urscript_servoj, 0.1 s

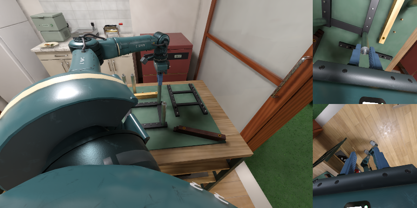R joints 143 73 -127 106 -73 99 -104, 388 -391 322, 0 1 -100, -73 -68 0, 46. L joints 98 83 -100 84 -89 88 159, 404 550 185, -1 0 -100, 38 93 -1, 22. Torso joints 465. Base. Head 57 43. Camera 74 70 559, 40 62 -68, 84 -54 0
servoj([2.4877, 1.2825, -2.2225, 1.8552, -1.2703, 1.7347, -1.8076]) # right
rq_move(149) # right
servoj([1.7074, 1.4535, -1.7461, 1.4701, -1.5483, 1.5417, 2.7710]) # left
rq_move(204) # left
set_torso([0.465])
set_base([0.000, 0.000, 0.0000])
set_head([0.9992, 0.7495])

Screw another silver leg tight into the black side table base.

servoj([2.4859, 1.2795, -2.2228, 1.8533, -1.2695, 1.7331, -1.8076]) # right
servoj([1.6999, 1.4534, -1.7488, 1.4721, -1.5485, 1.5315, 2.7728]) # left
rq_move(255) # left
set_base([0.000, 0.000, 0.0002])
set_head([0.9974, 0.7494])
